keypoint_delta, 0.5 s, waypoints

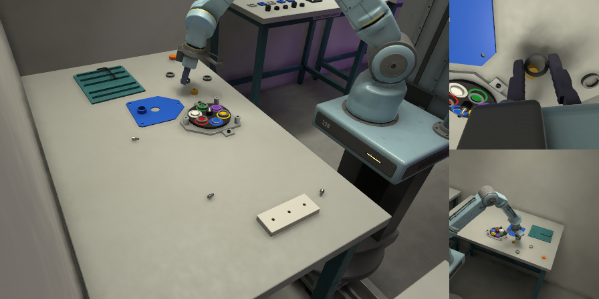R -97 492 957, -27 96 0, -3 0 100, 30. Base. Camera 543, 4 62 78, 100 -6 0

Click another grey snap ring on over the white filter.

R529492387501499510501499490
